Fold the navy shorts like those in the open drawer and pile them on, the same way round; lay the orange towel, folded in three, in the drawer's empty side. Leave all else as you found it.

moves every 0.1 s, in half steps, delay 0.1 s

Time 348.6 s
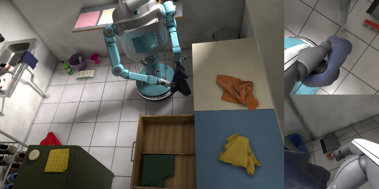C553 R471884558528564572573535441096t515488623i521603625m504606626e375815551 L491890577475563426480422441000t554400578i523453556m505454555e491820666

R500460500e503458515 L500458500e499464502
R500458500e503458515 L499458502e499464502
R500460500e503458515 L499460502e499464502
R499462502e505460516 L500460500e500464500
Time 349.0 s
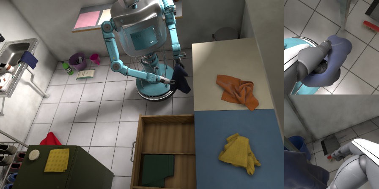C553 R471876558528564572573535441096t515488623i521603625m504606626e376809553 L491882577475563426480422441000t554400578i523453556m505454555e490814666

R500458500e503458515 L500458500e500464500
R500456500e504458514 L502456501e500464500
R500460500e506458515 L502458501e500464500
R500460500e506460515 L500460500e500464500
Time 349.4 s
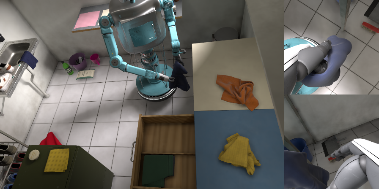C553 R471868558528564572573535441096t515488623i521603625m504606626e376800557 L491873577475563426480422441000t554400578i523453556m505454555e490806666

R502458501e504460514 L499460502502500501500e500464500
R499460502e504460514 L499458502e500464500
R500462500e506460515 L500460500e500462500
R500460500e506460515 L500460500e498462499
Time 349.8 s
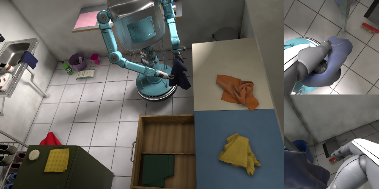C553 R471858558528564572573535441096t515488623i521603625m504606626e378789560 L491863577474563427481422440000t554400578i523453556m505454555e490797666

R500460500e506460515 L500458500e497462501
R500458500e504460514 L500458500e500462500
R499458502e504460514 L500458500e500462500
R500460500502500501500e506460515 L500458500e500462500
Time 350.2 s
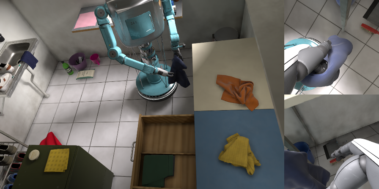C553 R471849558528564572573535441096t515488623i521603625m504606626e379781563 L491855577474563427481422440000t554400578i523453556m505454555e490788667

R500462500e508462515 L500462500e500462500
R500464500e509462516 L500464500e500462500
R500470500e511462517 L500468500e501462498
R499476502e512466516 L499474502e499466497
